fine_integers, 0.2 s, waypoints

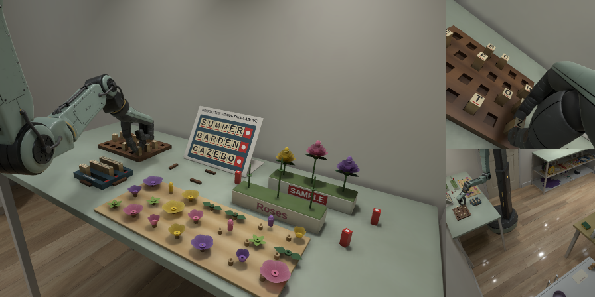R 292 470 48, 2 2 -100, 75 66 3, 1, tips 19 41 148, 21 71 150, 8 53 85, -13 49 76. Camera 351 -544 445, 22 90 -38, 97 -23 3
29178,47011,4783,12965,28490,351,137,1893,4123,14798,2136,7076,14967,826,5263,8506,-1334,4856,7560

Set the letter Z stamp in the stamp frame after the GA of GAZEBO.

29179,47020,5571,12961,28489,356,0,2025,5441,14387,2322,5747,14505,826,5263,8106,-1335,4855,7328
